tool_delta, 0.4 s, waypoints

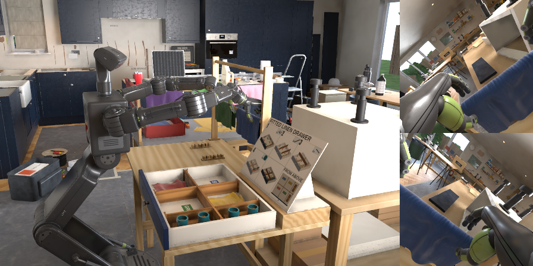R 290 417 1705, 32 94 13, 87 -35 36, 45, tips 14 17 125, 24 78 126, 6 77 125, -10 40 66, -21 39 60. L 223 419 1908, 33 94 8, -91 34 -23, 46, tips 14 -16 124, 24 -77 125, 6 -78 125, -10 -41 66, -21 -39 59. Base. Camera 717, 0 28 96, 100 0 0

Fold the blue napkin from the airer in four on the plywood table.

R500500501t500500500i500500500m500500500r500500500l500500499 L501501502500500500499t500500500i500500500r500500500l500500500 B500500500
